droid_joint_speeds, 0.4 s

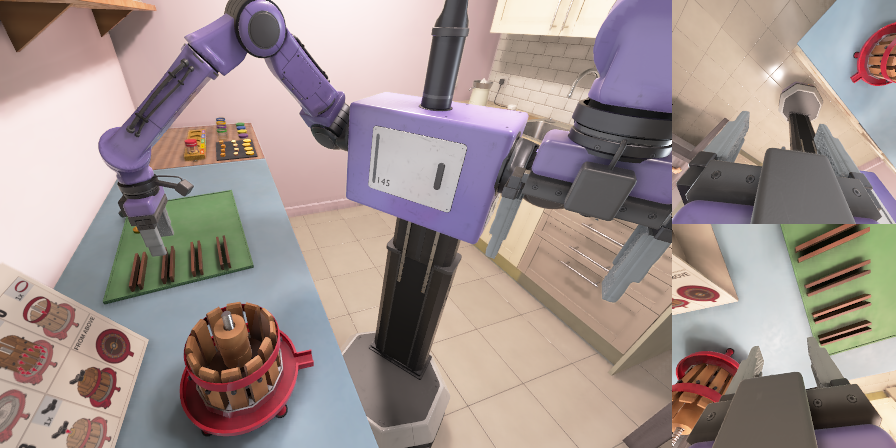R joints 144 6 -23 97 28 -57 26, 493 -417 1048, -1 2 -100, -66 -75 0, 64. L joints 152 61 60 113 -7 -130 96, 389 260 1267, 0 0 -100, 0 -100 0, 94. Torso joints 829. Base. Camera 710 216 1468, -68 -48 -56, -59 81 2

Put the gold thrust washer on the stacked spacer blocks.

[-0.07, 0.38, -0.28, -0.09, -0.16, 0.40, -0.36, 0.32, 0.00, 0.00, 0.00, 0.00, 0.00, 0.00, 0.00, 0.00, 0.000, 0.000, 0.000, 0.000]
